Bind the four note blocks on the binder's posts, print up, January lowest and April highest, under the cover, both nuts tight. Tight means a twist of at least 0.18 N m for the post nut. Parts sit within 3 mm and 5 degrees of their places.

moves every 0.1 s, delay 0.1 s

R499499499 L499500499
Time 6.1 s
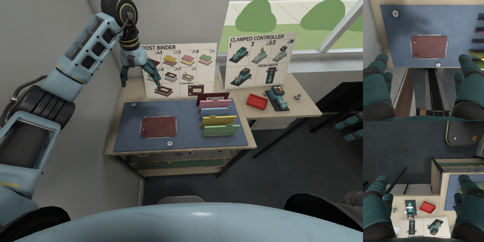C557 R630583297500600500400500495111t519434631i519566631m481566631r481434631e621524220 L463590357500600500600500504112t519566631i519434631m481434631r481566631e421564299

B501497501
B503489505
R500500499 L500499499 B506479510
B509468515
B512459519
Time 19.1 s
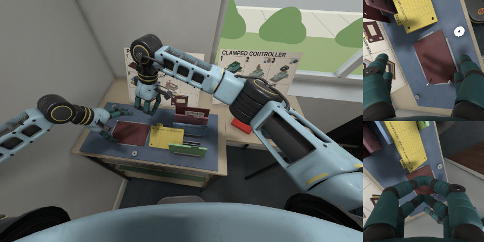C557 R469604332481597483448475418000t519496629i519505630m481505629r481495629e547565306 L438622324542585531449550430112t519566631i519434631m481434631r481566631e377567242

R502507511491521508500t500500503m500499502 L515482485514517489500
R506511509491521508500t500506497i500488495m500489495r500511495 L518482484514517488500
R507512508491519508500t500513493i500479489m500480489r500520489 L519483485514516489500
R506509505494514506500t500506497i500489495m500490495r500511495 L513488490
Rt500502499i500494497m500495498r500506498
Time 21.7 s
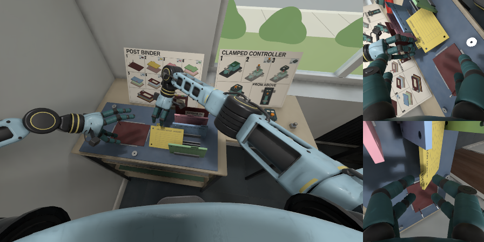C557 R476638341469587461481454413028t519478631i519522631m481522631r481478631e535573300 L445614319562570534445570455112t519566631i519434631m481434631r481566631e375545239

hold
hold
hold
hold
hold
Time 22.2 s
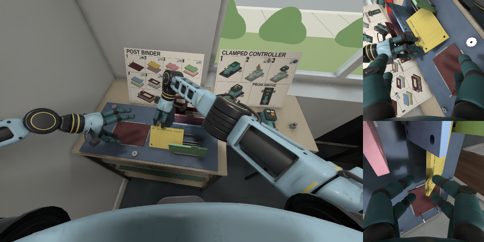C557 R477641341469587461482455413028t519478631i519522631m481522631r481478631e530571298 L445614319562570534445570455112t519566631i519434631m481434631r481566631e375545239

R500502495t500502499i500496499m500497499r500504499e513509502
R500505489t500509497i500486496m500487496r500514496
R500509483t500504499i500494498m500494498r500506498
R501511479t500510497i500485495m500485495r500515495
R501511479t500497502i500506502m500505502r500495502
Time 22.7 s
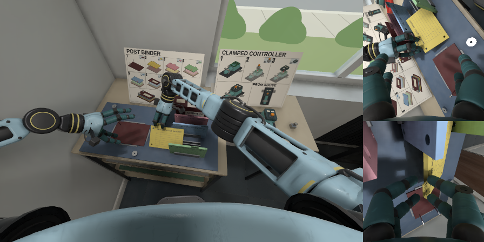C557 R476643339470587462481455412014t519484629i519514629m481514629r481486629e537575300 L445614319562570534445571455112t519566631i519434631m481434631r481566631e375545239

R500510482i500508503
R500507487i500511504r500491503
Ri500505502r500495502
R501501496i500501500r500498500
hold
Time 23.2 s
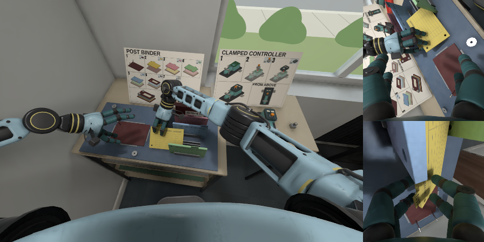C557 R476646333469587462482455413023t519481631i519521632m481519631r481480631e544581299 L445614319562570534445570455112t519566631i519434631m481434631r481566631e375545239

Ri500499500
Ri500499500
hold
hold
R502498498
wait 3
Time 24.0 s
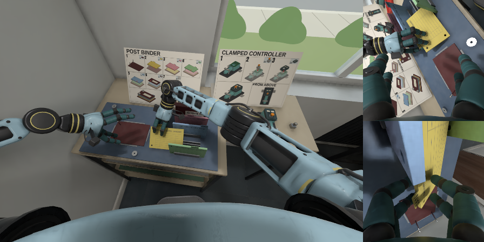C557 R476646333469587462482455413022t519481631i519519631m481519631r481480631e544582299 L445614319562570534445570455112t519566631i519434631m481434631r481566631e375545239

hold
Rt500505500i500494500m500496500r500504500
hold
Rt500505500i500494500m500496500r500504500
Rt500505500i500494500m500496500r500504500
Rt500505500i500499499m500496500r500499500
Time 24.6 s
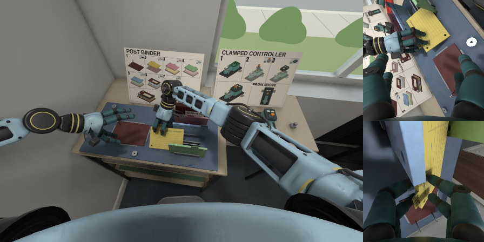C557 R476646333469587462482455413011t519487631i519514632m481515631r481483631e544582299 L445614319562570534445570455112t519566631i519434631m481434631r481566631e375545239

Rt500505500i500499499m500496500r500499500
Rt500501500m500496500
Rm500496501
Rm500496501
Rm500495500
Rt500506498i500493498m500493497r500507498
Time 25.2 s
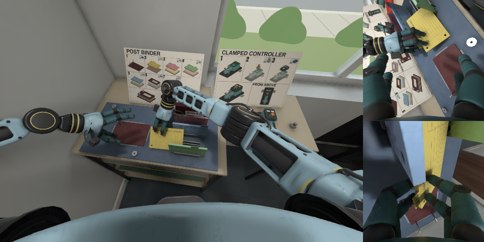C557 R476646333469587462482455413010t519489632i519515631m481509632r481482631e544582299 L445614319562570534445570455112t519566631i519434631m481434631r481566631e375545239

Rt500516492i500478489m500479488r500522490
Rt500525486i500466479m500468477r500535480
Rt500526484i500464475m500465473r500536477
Ri500465476
hold
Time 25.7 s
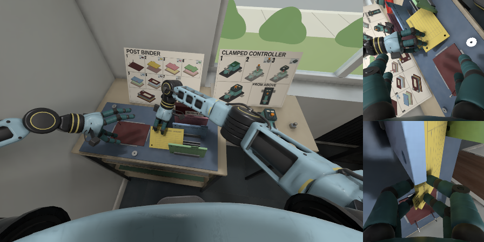C557 R476646333469587461482454413003t519491630i519511630m481506630r481486630e544582300 L445614319562570534445571455112t519566631i519434631m481434631r481566631e375545239

R502499499i500466477
R501494496
R501489492
R500484488
R500481486
R499480485
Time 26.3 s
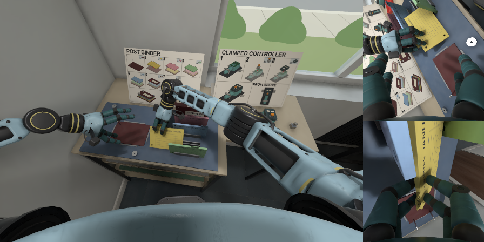C557 R476643331469587462482455413002t519492630i519511630m481506630r481487630e548582300 L445614319562570534445571455112t519566631i519434631m481434631r481566631e375545239

R499481486t500523486m500465473r500531480
R499486490t500522487i500465476m500463471r500529482
hold
Rt500520489i500463474m500462470r500527484
hold
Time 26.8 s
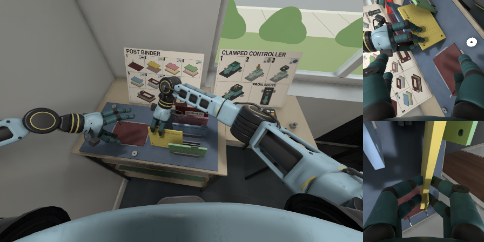C557 R475637327469587462482455412001t519494628i519512631m481508631r481491628e552583301 L445614319562570534445570455112t519566631i519434631m481434631r481566631e375545239

hold
R498492501i500463473m500462469
R494483505
R489475512500502501500
R485470519500506501500
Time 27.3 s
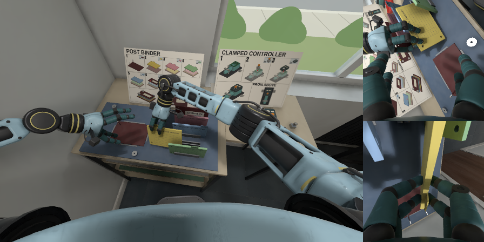C557 R474634328469587462482455413001t519494628i519512631m481508631r481491628e551582301 L445614319562570534445570455112t519566631i519434631m481434631r481566631e375545239

R483470526500511503500t500519489m500461468r500526485
R483471530500517504500
R486474528500520505500
R491479522500522506500
R498484513500522506500 L505498497502501499500
